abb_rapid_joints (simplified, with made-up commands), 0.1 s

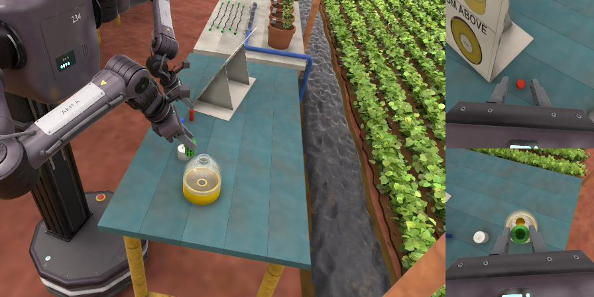R joints 70 38 -67 118 -75 -31 -60, 500 -21 224, 49 36 -80, 59 -81 0, 34. L joints 88 84 -125 139 -56 -64 -11, 340 347 84, 48 35 -80, 59 -81 0, 42. Torso joints 752. Base. Camera 763 -652 802, -19 73 -66, 94 33 10
T_ROB_R: MoveAbsJ [70.4,38.3,-66.6,117.7,-74.6,-30.8,-60.1], v10, fine, tool0;
T_ROB_R: g_MoveTo 34.3;
T_ROB_L: MoveAbsJ [88.0,84.3,-125.1,139.4,-56.2,-64.0,-10.9], v10, fine, tool0;
T_ROB_L: g_MoveTo 42.2;
Set_torso [751.5];
Set_base [0.0,0.0,0.0];

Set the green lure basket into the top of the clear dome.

T_ROB_R: MoveAbsJ [71.2,38.0,-67.6,117.0,-74.0,-30.5,-60.2], v40, fine, tool0;
T_ROB_R: g_MoveTo 28.6;
T_ROB_L: MoveAbsJ [88.0,84.3,-125.0,139.4,-56.4,-63.9,-10.7], v10, fine, tool0;
Set_base [0.1,0.0,0.0];
